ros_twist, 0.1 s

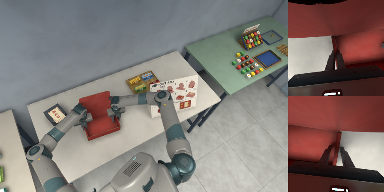R 647 -127 21, 0 0 -100, -1 -100 0, 40. L 651 113 40, 0 0 -100, -1 -100 0, 8. Base. Camera -24 122 1438, 47 -32 -83, -40 -91 12

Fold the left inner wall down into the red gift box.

right_twist: {linear: {x: 0.003, y: 0.016, z: 0.223}, angular: {x: 0.04, y: -0.65, z: 0.11}}
right_gripper: {position: 0.040}
left_twist: {linear: {x: 0.003, y: 0.001, z: -0.003}, angular: {x: 0.00, y: 0.00, z: 0.00}}
left_gripper: {position: 0.000}
cmd_vel: {linear: {x: 0.000, y: 0.000}, angular: {z: 0.00}}
